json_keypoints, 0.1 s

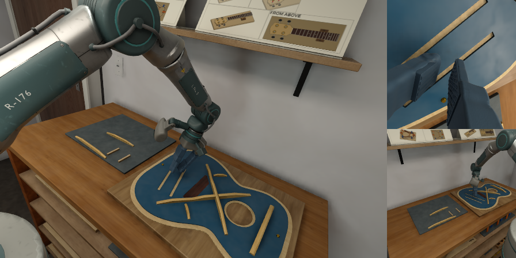R 576 -89 66, -28 21 -94, -74 58 35, 15. Base. Camera 88 -383 548, 79 39 -47, 51 -85 14
{"arm": {"points": [609.2, -114.2, 178.2, 588.8, -99.1, 59.6, 563.3, -79.0, 71.6]}, "base": [0.0, 0.0, 0.000]}

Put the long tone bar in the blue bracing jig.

{"arm": {"points": [600.7, -57.5, 178.3, 578.2, -42.9, 60.1, 551.1, -25.2, 72.5]}, "base": [0.0, -0.2, 0.000]}
